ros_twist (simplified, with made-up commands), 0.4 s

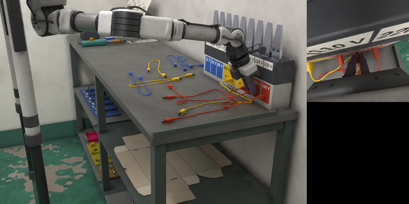R 865 -357 49, 44 -3 -90, -8 -100 0, 13. Base. Camera 22 -1338 489, 39 85 -36, 91 -42 -1

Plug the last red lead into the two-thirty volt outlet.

twist: {linear: {x: 0.035, y: 0.000, z: -0.002}, angular: {x: 0.00, y: 0.00, z: 0.00}}
gripper: {position: 0.000}
cmd_vel: {linear: {x: 0.000, y: 0.000}, angular: {z: 0.000}}
